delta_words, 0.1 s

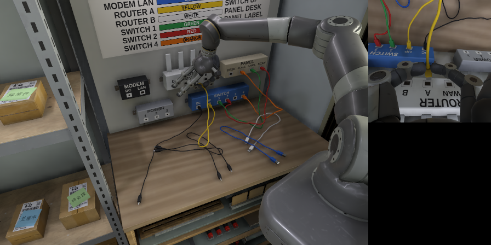R 62 490 945, -13 97 21, -91 -4 -40, 7, tips 0 -19 157, 30 126 156, 0 11 161, -30 126 155. Base. Camera 711, -2 59 81, 100 4 0

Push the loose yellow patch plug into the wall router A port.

R left 3 up 1 away 4 cw 2 close 7t500520488i500500500m500467474r500499501 B500500500
